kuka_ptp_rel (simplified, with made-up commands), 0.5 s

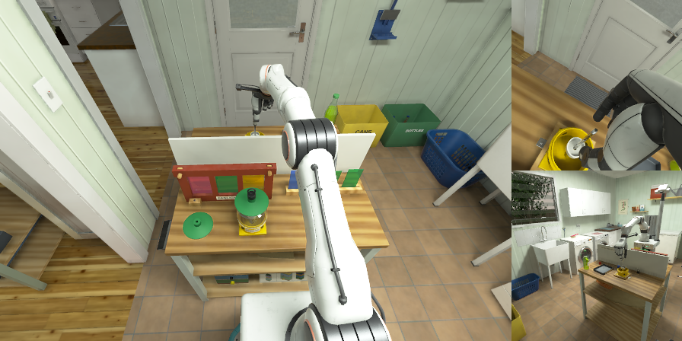R joints -5 57 46 -7 45 -6, 920 123 198, 0 13 -99, 100 0 0, 30, tips 21 31 176, 22 102 178, 9 61 106, -14 57 94, -30 55 84. Torso joints 526. Base. Camera 22 154 827, 67 -3 -74, -4 -100 0

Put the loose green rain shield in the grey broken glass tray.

PTP_REL {A1 -2.60, A2 -8.86, A3 3.62, A4 -8.30, A5 11.80, A6 8.64}
GRIP(24.3)
SET_thumb({thumb_x 0.0, thumb_y 5.2, thumb_z -0.6})
SET_index({index_x 0.1, index_y -3.9, index_z 0.1})
SET_middle({middle_x 0.0, middle_y 0.4, middle_z -1.1})
